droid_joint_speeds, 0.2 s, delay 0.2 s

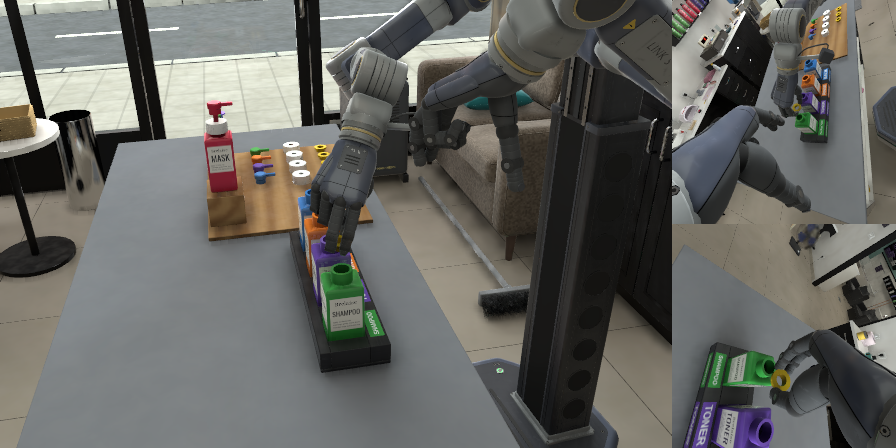R joints -24 67 -64 61 35 -67 13, 477 257 175, 21 -12 -97, 48 88 -1, 23, tips 15 27 124, 23 64 125, 6 66 125, -10 43 56, -22 42 51. L joints 85 82 -54 78 110 -108 -59, 381 448 351, 0 0 -100, -48 87 0, 96, tips 15 12 123, 23 -106 124, 6 -106 125, -10 -40 66, -21 -39 60. Torso joints 647. Base. Camera 683 1043 627, -22 -86 -46, -96 26 -3

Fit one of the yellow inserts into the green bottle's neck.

[-0.11, 0.04, 0.02, -0.19, 0.02, 0.07, -0.03, 0.91, 0.000, 0.000, 0.000, 0.000, 0.000, 0.000, 0.000, 0.000, 0.000, 0.000, 0.000, 0.000, 0.000, 0.000, 0.000, 0.00, 0.00, 0.00, 0.00, 0.00, 0.00, 0.00, 0.00, 0.000, 0.000, 0.000, 0.000, 0.000, 0.000, 0.000, 0.000, 0.000, 0.000, 0.000, 0.000, 0.000, 0.000, 0.000, 0.000, 0.000, 0.000, 0.00]
